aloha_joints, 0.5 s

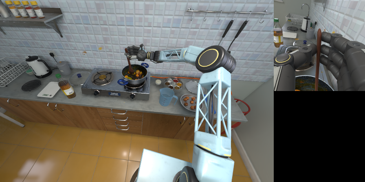R joints 3 56 39 75 76 50 -45, 844 543 376, 6 100 -6, 98 -5 16, 1, tips 0 -15 175, 30 9 178, 0 9 177, -30 10 178. Torso joints 516. Base. Head 16 48. Camera 16 225 846, 65 18 -74, 27 -96 0
[0.044, 0.983, 0.680, 1.312, 1.321, 0.869, -0.792, 0.01, 0.000, -0.015, 0.175, 0.030, 0.009, 0.178, 0.000, 0.009, 0.177, -0.030, 0.010, 0.178, 0.516, 0.000, 0.000, 0.000, 0.275, 0.833]

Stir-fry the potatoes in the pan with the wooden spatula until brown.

[0.150, 0.979, 0.671, 1.336, 1.255, 0.997, -0.800, 0.00, 0.000, 0.011, 0.162, 0.030, -0.008, 0.170, 0.000, -0.009, 0.168, -0.030, -0.004, 0.172, 0.516, 0.000, 0.000, 0.000, 0.275, 0.832]
